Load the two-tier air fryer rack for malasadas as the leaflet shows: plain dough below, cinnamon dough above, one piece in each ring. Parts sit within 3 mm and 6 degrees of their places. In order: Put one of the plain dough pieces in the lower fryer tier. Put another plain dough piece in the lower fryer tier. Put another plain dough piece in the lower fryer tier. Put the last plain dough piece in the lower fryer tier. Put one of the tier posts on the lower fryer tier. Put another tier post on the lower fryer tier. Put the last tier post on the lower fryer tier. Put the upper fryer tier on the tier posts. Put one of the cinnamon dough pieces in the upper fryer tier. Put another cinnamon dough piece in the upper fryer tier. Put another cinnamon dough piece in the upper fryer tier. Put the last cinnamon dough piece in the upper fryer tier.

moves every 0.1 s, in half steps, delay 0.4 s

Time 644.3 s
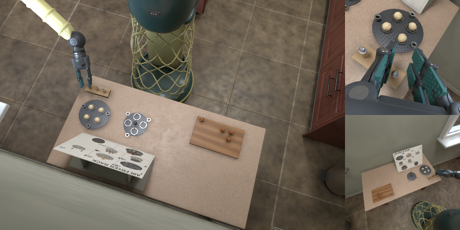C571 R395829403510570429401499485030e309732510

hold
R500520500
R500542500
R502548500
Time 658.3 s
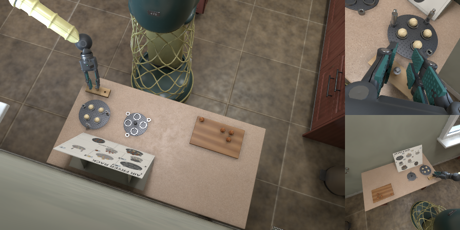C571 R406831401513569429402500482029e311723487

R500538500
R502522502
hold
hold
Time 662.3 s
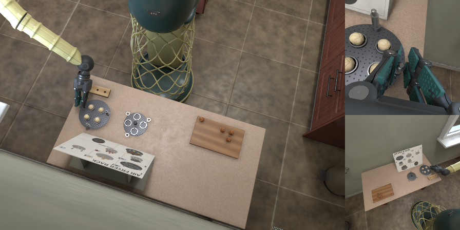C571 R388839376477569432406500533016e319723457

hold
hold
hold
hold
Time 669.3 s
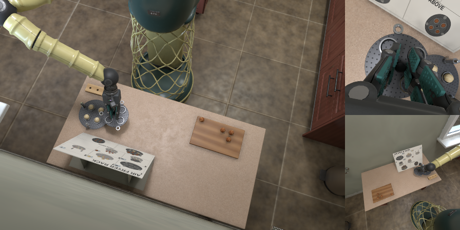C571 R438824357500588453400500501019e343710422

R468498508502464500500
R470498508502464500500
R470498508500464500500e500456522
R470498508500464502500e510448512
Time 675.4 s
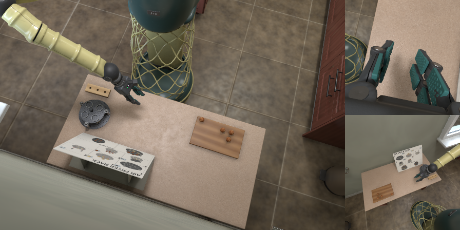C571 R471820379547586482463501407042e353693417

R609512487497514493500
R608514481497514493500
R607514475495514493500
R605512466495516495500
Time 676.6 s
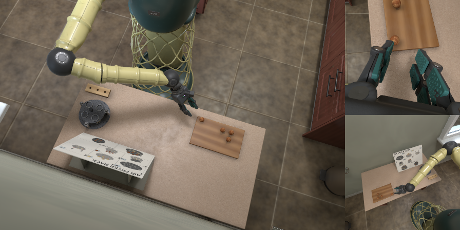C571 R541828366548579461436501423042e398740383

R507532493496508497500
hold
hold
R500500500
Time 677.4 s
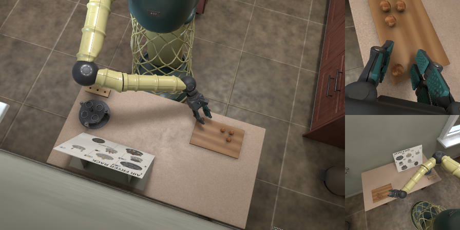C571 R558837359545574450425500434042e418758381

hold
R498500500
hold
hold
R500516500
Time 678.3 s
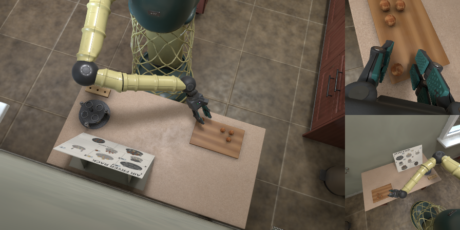C571 R557838359545574450425500434042e418758381

hold
R500500500
R500500500500500500484
hold
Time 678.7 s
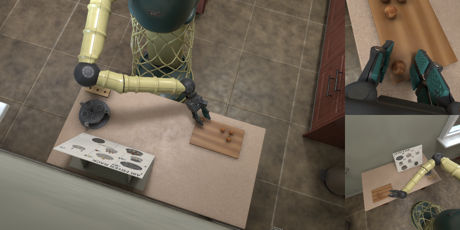C571 R557845360544574450425500434042e418763382

hold
hold
hold
hold
hold
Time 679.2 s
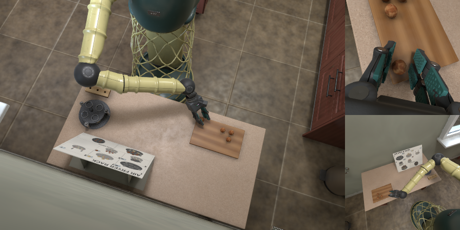C571 R557845360545574450425500434028e418764382

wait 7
R502500500
hold
hold
hold
R500486500
R500474500
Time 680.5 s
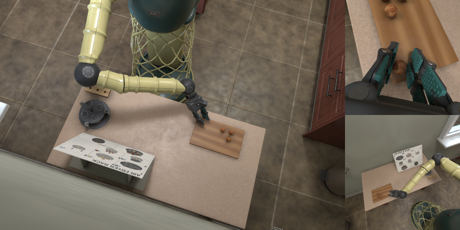C571 R557845360545574450425500434027e418764382

R500470500
R502474502
R502484500
R500494500
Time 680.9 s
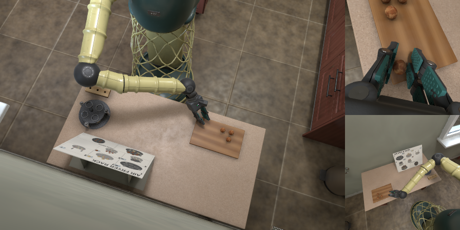C571 R557843360545574450425500434027e418763382

hold
R500500500
R500498500
R492482500
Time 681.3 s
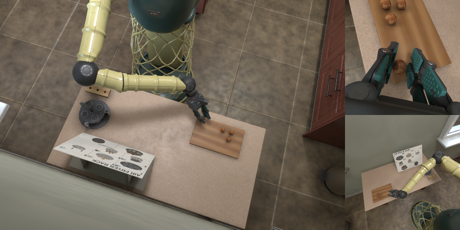C571 R557838360544574450425500434027e418759381

R476464499
R444462497500504500500e444474507
R413470497500506500500e419482516
R396478497500508500500
R393484497500508500500
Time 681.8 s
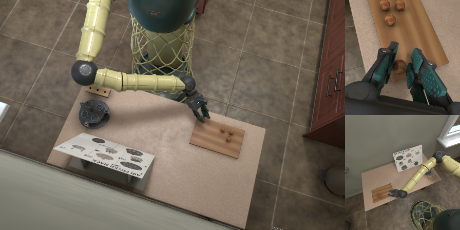C571 R556836360545574450425500434027e417758381

R393488495500510500500
R391492494500510500500
R391494496500508502500
R391492496502508502500
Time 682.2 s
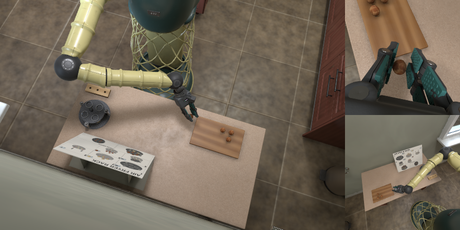C571 R537829359542574448422500437027e401753384

R391490496502510500500
R391492496500510500500
R391492496500510500500
R391492496500510500500e415484566
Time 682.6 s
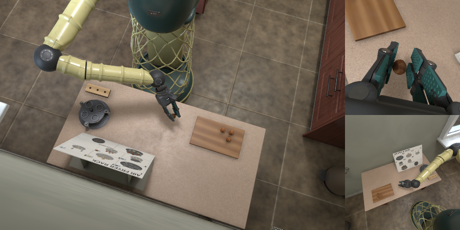C571 R513828359538574445418500443027e379749392

R391492494500508502500e416484571
R393492497500508502500
R391492496502510500500
R391492496502510500500
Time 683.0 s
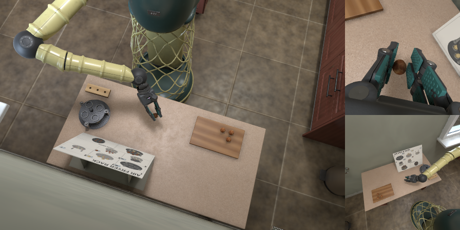C571 R489825358535574442414500449027e359744405

R391490494500510500500
R393492497500508500500
R391492496500508502500
R391492496500510502500e448488587
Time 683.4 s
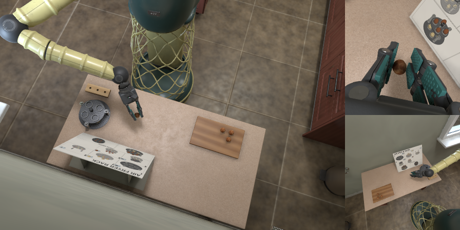C571 R465824357530574441411500455027e341740421

R391494494500510500500
R393498497500510500500
R396506497500508500500
R407514497500508502500
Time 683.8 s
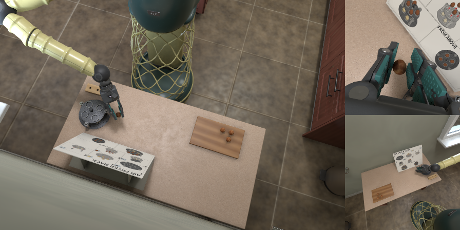C571 R441822356526574438408500461027e328735440

R433524497500506502500
R465528499502504500500
R486520499
R498506500
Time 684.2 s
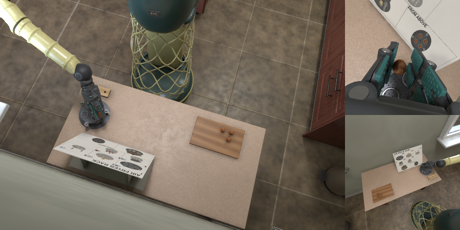C571 R417822356523574437406500467027e318732458

hold
hold
hold
hold
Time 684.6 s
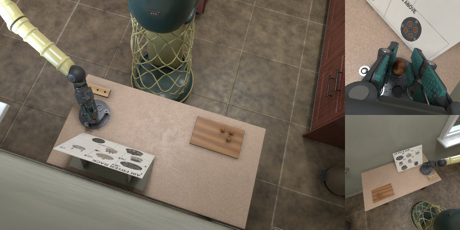C571 R410827355521575437405501469027e316733464

hold
R504498499
hold
hold
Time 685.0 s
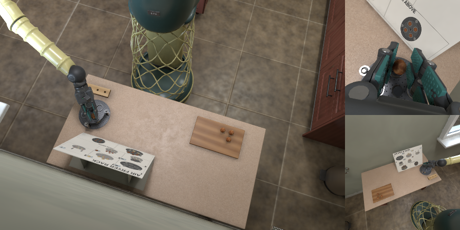C571 R410827356521575437405500469027e316733464

hold
R500512502
R499526504
R500530502
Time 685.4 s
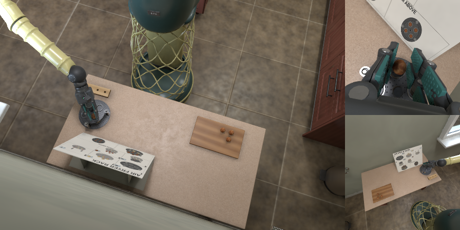C571 R410827355521575437405500469027e317733463

R500524500
R500514502
hold
hold
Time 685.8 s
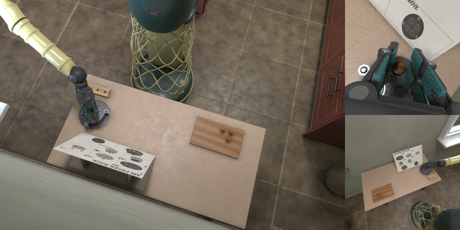C571 R410831356521575437405500469027e317735463

hold
R500500498500500500508
hold
R502500500
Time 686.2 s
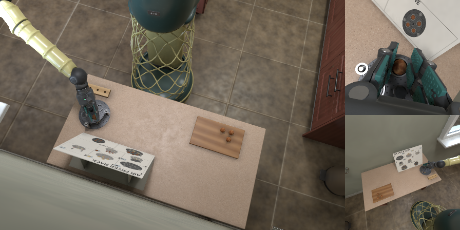C571 R410833356521575437405500469027e317736462

hold
hold
hold
R500476500
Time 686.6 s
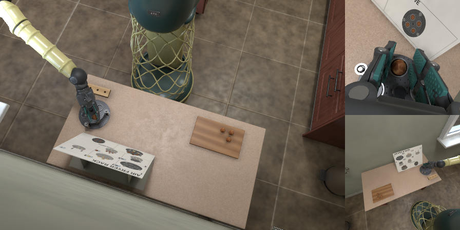C571 R410833356521575437405500469035e317736462

R506454499
R537448497
R574458497500498500507e515494454
R597478493500496502500
R607496493500494500500
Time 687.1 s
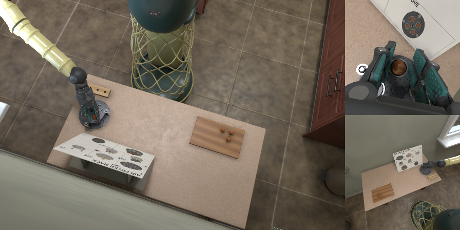C571 R410830356521574437405500469035e317736463

R612502492498494500500
R611504494498494500500e551522410
R611504494498494500500e552524415
R611504494500494500500e556522415
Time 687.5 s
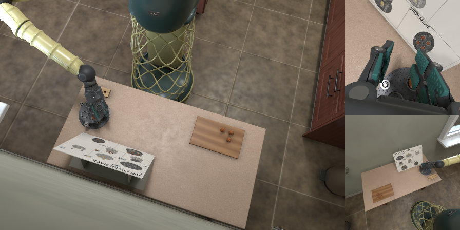C571 R426823355522575437406500467042e320733454

R611504494500494500500
R609504496498494500500
R609502496498494498500
R609504496500492498500
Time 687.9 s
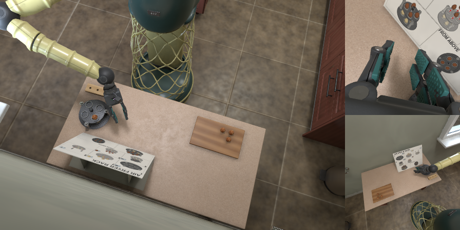C571 R450824353525574437407500463042e331737435

R609504494500492500500
R609504494498494500500
R611504496498494500500e586526438
R609504496498494500500
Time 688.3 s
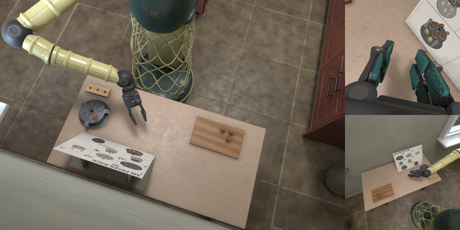C571 R474825352528574438409500459042e346742416

R609504496500494500500
R609504496500494500500
R609504494498494498500
R609504496498494498500
